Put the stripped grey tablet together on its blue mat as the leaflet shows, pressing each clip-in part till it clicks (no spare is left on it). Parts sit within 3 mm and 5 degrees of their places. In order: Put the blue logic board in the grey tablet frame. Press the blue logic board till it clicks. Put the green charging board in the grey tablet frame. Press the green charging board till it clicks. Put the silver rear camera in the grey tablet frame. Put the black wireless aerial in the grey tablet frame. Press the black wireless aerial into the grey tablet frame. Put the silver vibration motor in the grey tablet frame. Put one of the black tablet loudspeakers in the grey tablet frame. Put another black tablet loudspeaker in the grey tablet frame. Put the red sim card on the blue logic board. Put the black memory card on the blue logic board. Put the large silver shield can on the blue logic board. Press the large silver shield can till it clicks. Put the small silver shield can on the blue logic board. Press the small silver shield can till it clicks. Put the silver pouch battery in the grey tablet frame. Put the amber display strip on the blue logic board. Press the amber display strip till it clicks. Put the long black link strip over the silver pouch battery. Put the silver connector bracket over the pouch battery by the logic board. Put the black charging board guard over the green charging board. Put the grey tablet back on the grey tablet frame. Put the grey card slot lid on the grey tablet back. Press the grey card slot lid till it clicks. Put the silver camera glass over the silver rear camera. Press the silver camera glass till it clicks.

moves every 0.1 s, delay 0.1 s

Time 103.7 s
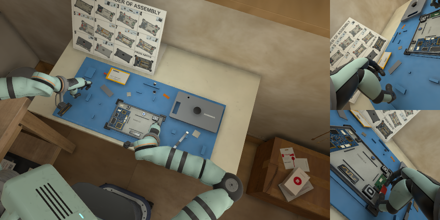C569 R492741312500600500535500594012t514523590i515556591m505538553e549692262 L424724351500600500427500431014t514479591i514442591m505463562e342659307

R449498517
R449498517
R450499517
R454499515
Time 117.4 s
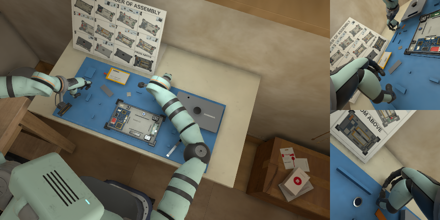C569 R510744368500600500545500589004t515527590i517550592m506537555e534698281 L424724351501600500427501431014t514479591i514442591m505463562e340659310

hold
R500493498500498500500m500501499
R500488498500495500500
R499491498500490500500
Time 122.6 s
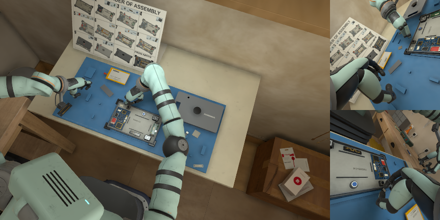C569 R475740345500600501407500463004t515527591i515550592m506538553e516702287 L424724351501600500427501431014t514479591i514442591m505463562e340659310

R487498488500484500500
R487498489500484500500
R487498489500484500500
R487499488500484500500
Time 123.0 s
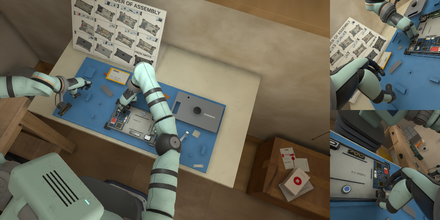C569 R469739341500600500419500441004t515527591i515550592m506538553e509701289 L424724351501600500427501431014t514479591i514442591m505463562e340659310

R487499488500484500500
R487498489500484500500
R487498488499484500500
R487498488500484500500
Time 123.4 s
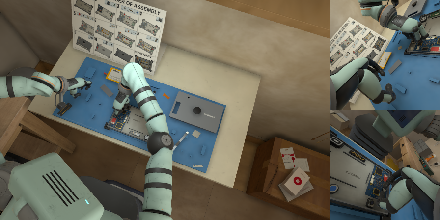C569 R463739337500600500436500423004t515527591i515550592m506538553e502700290 L424724351501600500427501431014t514479591i514442591m505463562e340659310

R487499489500485500500
R489502490500487500500
R493505492500491500500
R498509495500496500500
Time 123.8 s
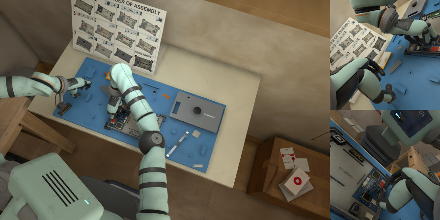C569 R457740333500600500455500411004t515527591i515550592m506538553e496698290 L424724351501600500427501431014t514479591i514442591m505463562e340659310

R500509497
R501504498
hold
hold
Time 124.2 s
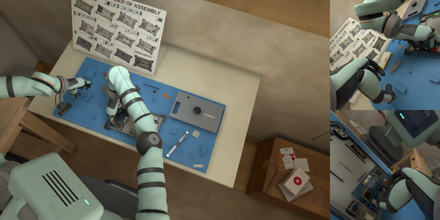C569 R456744333500600500458500409004t515527591i515550592m506538553e494700290 L424724351501600500427501431014t514479591i514442591m505463562e340659310

hold
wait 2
R502498497
hold
hold
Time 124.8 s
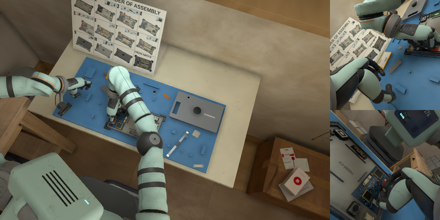C569 R457744333500600500458500409004t515527591i515550592m506538553e494700290 L424724351501600500427501431014t514479591i514442591m505463562e340659310

hold
R500500498500498500500
R501501499500496500500e491493501
R501501499e493493500
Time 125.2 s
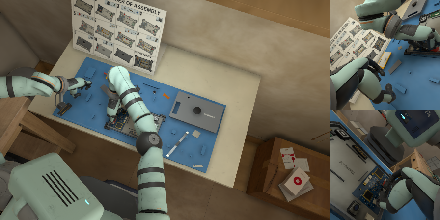C569 R457744333500600500460500408004t515527591i515550592m506538553e494700290 L424724351501600500427501431014t514479591i514442591m505463562e340659310

R501501499e495497499
R501500498501500500500e497499500
Rt501508497i502492496m500500499
Rt500503499i500497499m500500499
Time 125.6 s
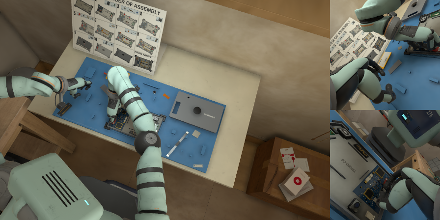C569 R457745333500600500462500408005t515527591i515550591m506538553e493699290 L424724351501600500427501431014t514479591i514442591m505463562e340659310

Rt500499500i500501500m500500501
Ri499502500m500500501
Rt500498500
R501495497
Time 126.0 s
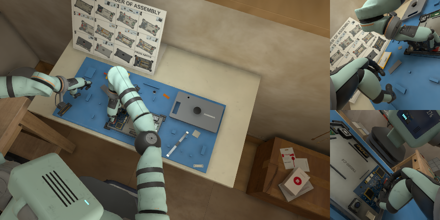C569 R457745333500600500462500408005t515527590i515551591m506538554e493699290 L424724351501600500427501431014t514479591i514442591m505463562e340659310

R500490497
R498488498t501500500i500501500m500499503
R497488499t500501500m500499506
R498492499m500499506
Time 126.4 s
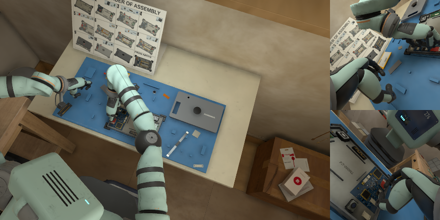C569 R456741333500600500461500408007t515525591i515552591m506537556e492696291 L424724351501600500427501431014t514479591i514442591m505463562e340659310

Rm500500505
hold
Rm500500502
R502497497t500497500i500503500
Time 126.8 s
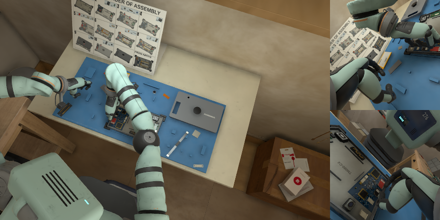C569 R456741334500600500462500408006t515526591i515552591m506536561e492696291 L424724351501600500427501431014t514479591i514442591m505463562e340659310

R506493496500503500500t499492500i499509500
R513490495500508500500t499492501
R527493493500515500500t499494500
R541497490500522501500
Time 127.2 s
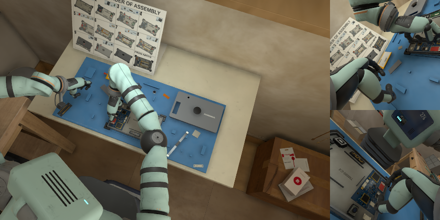C569 R459738333500600501454501411017t514519591i514560591m506536562e498696291 L424724351501600500427501431014t514479591i514442591m505463562e340659310

R548498488500527501500
R550499488499529501500e561519477
R550499488499529501500e555518473
R550499488499529500500
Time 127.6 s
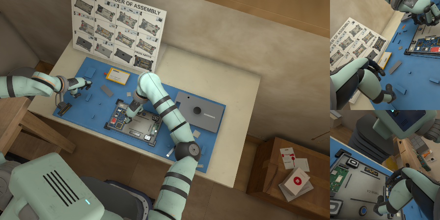C569 R480738328500600501422501437019t514517591i514561591m506536562e527703283 L425724351501600500427501431014t514479591i514442591m505463562e340659310

R550499488499529500500
R551499489499529501500
R550499489499528501500
R550499488499528500500
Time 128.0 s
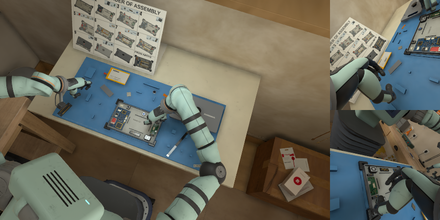C569 R505738322500600500402500482019t514517591i514561591m506536562e553709263 L424724351501600500427501431014t514479591i514442591m505463562e340659310

R550499488500529500500
R550499489500529500500
R549499489499528500500
R548499489499528500500
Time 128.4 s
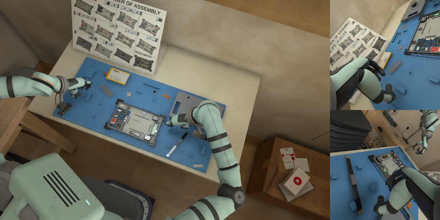C569 R527738317500600500404500526019t514517591i514561591m506536562e565708244 L424724351501600500427501431014t514479591i514442591m505463562e340659310

R544500490500526500500
R538502491500522500500e509501472
R523507494500513500500
R509510497500505500500
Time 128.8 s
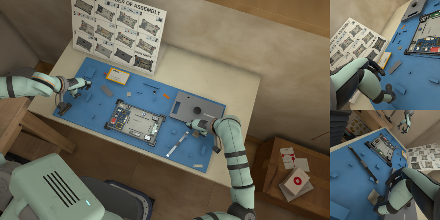C569 R543740313499600500417499555019t513517591i514561591m506536562e569708232 L425724351501600500427501431014t514479591i514442591m505463562e340659310

R502507499
hold
hold
hold
R499498499
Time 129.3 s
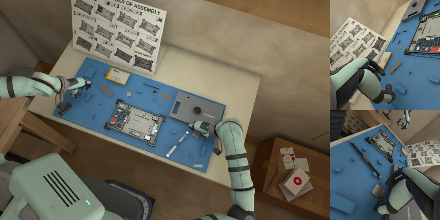C569 R544742313499600500417500556019t513517591i514561591m506536562e569709231 L425724351500600500427501431014t514479591i514442591m505463562e340659310

hold
R498498501
hold
hold
R499499499
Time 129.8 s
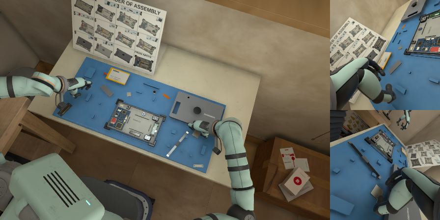C569 R543742314499600500417500556019t513517591i514561591m506536562e569709232 L425724351500600500427500431014t514479591i514442591m505463562e340659310

hold
hold
R499504497500501499500
R498510495
R498511496501501500500
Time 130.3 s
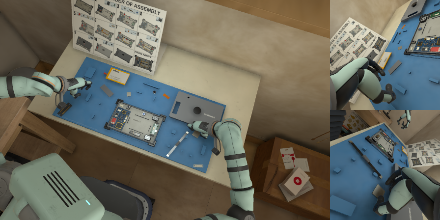C569 R543744313500600500418500557019t513517591i514561591m506536562e569710230 L424724351500600500427500431014t514479591i514442591m505463562e340659310

R499509498
R499504499
hold
hold
Rt501505500i500496501
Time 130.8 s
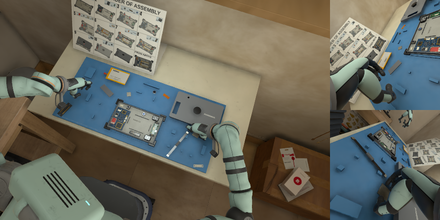C569 R542747313500600501418500557019t513517590i514561591m506536562e568712230 L424724351501600500427501431014t514479591i514442591m505463562e340659310

hold
Ri500496501
Ri500496501
Rt500499500i500499500
Rt500501499i501497499m500500498
Rm500500497
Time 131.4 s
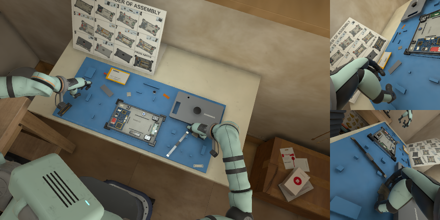C569 R542747313500600501418500557014t514520590i514557591m506536562e568712230 L424724351501600500427501431014t514479591i514442591m505463562e340659310

R500497499t500504499i500496499
R500494499m500500497
R500491499m500500497
R500491499
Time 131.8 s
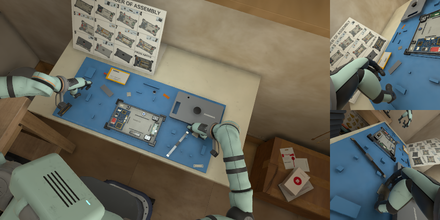C569 R542745313500600500418500557013t514521591i514557591m506536558e569711230 L425724351500600500427500431014t514479591i514442591m505463562e340659310

R499494499m500500497
hold
R500498499
hold
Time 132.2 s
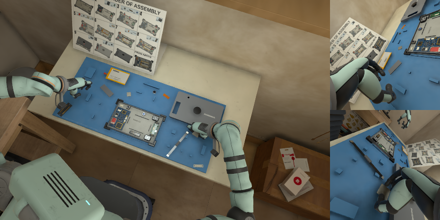C569 R542744313500600500418500557013t514521590i514557591m506536555e569710230 L424724351500600500427501431014t514479591i514442591m505463562e340659310

hold
R494493499500499500500
R486488500
R472490502500498500500
